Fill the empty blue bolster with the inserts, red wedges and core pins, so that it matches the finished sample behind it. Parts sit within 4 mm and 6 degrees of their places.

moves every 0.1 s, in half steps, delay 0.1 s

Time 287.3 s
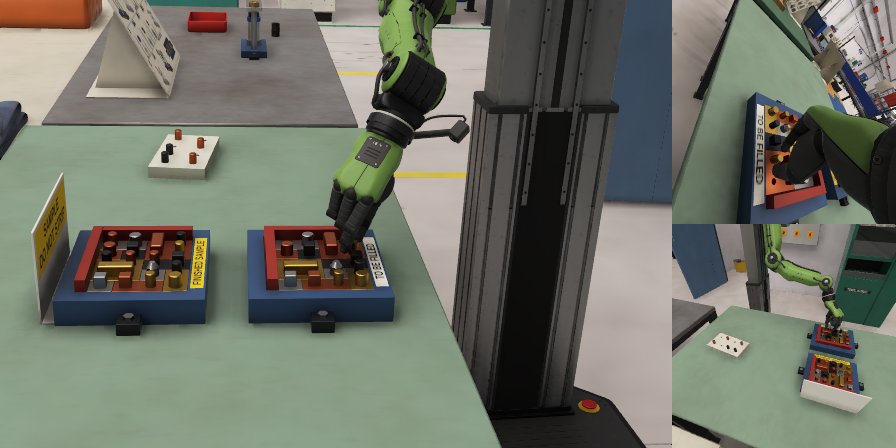C522 R511620535478597511457500410014t515528625i515569625m507545566r490541560e533558625

R430476536491514507500m500499505r500499504
R413490545490512509500i500497501m500499504
R408498550490510509500
R410502555491506507500r500500501
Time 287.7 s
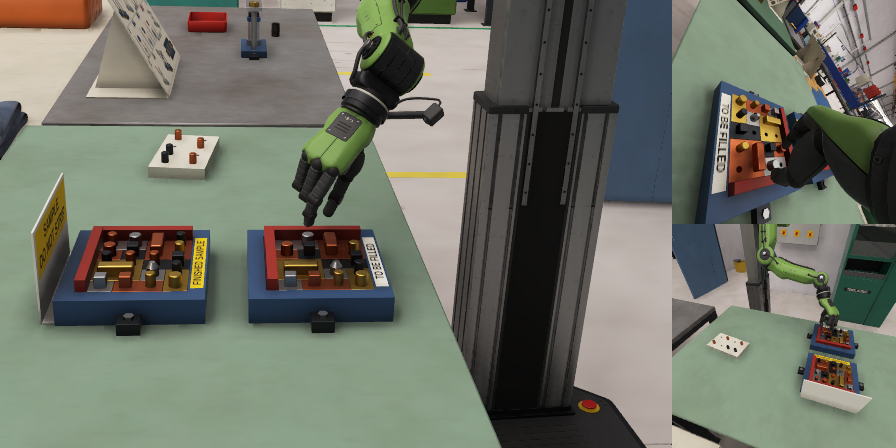C522 R497615542474596508449493414020t515523624i515572625m507544572r490540565e523553632

R413500558493504508500
R416500561495502507500
R417500564496502505500
R419500566496502505500
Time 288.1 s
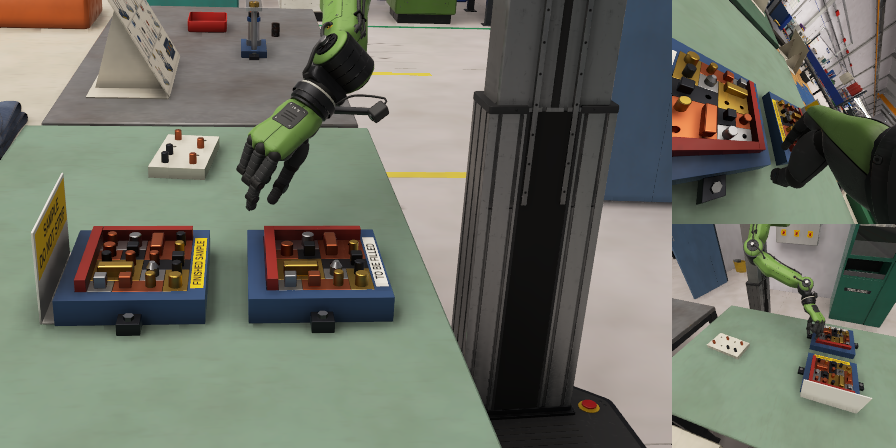C522 R478615554468595503446485417020t515522624i515571626m507543574r490540566e511544641

R422498570499500504500
R425500573501500503500
R428500576
R434500578504502499500
